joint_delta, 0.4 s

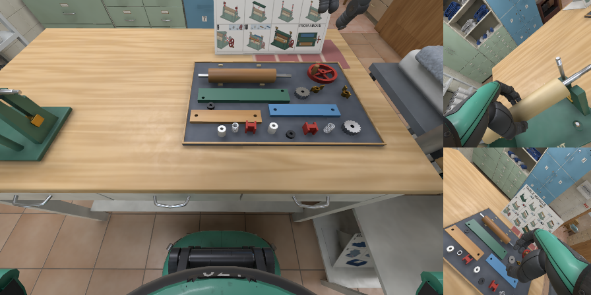R joints 104 57 -51 121 81 -100 49, 470 -168 277, 1 0 -100, 98 19 1, 34, tips 20 24 124, 21 73 126, 4 73 126, -15 134 108, -39 124 85. L joints 107 102 -79 87 99 -68 -16, 453 605 153, 0 -1 -100, -100 1 0, 38, tips 15 -17 124, 24 -69 126, 7 -69 125, -10 -42 56, -22 -42 51. Torso joints 158. Base. Head 0 46. Camera 179 0 380, 50 0 -86, 0 -100 0

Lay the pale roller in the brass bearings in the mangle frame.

R499501501501501501500499t500500501i501500500m500500500r500499500 L481514472510517544489485t504462488i498520494m499518493r500500500l501500500
